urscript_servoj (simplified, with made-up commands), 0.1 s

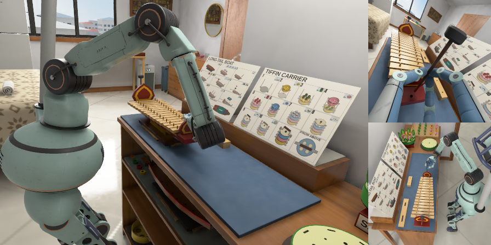R joints 51 50 98 65 101 -67, 399 -183 190, 41 91 -10, 91 -41 -2, 5, tips 0 -14 146, 8 4 144, -8 5 144. Torso joints 289. Base. Camera -130 -968 501, 49 80 -34, 87 -50 7
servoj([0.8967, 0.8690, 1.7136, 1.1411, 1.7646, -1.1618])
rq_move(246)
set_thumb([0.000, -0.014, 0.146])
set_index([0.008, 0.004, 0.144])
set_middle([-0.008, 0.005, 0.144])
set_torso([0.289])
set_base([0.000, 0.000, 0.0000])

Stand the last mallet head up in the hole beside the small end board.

servoj([0.8976, 0.8777, 1.7119, 1.1391, 1.7625, -1.1685])
rq_move(255)
set_thumb([0.000, -0.006, 0.143])
set_index([0.007, -0.001, 0.143])
set_middle([-0.008, 0.000, 0.143])
